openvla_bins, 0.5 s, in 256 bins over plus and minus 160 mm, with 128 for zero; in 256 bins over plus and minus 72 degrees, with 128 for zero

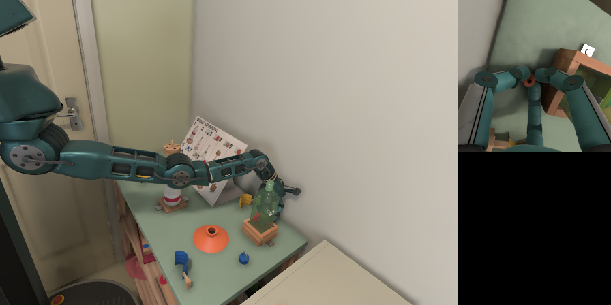R 158 250 827, 1 99 14, -85 8 -53, 11, tips 0 -17 152, 8 4 152, -14 8 152. Base. Camera 587, 11 -90 -43

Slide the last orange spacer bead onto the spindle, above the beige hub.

111 95 141 132 119 117 0 128 128 128 128 128 128 128 128 128 128 128 128
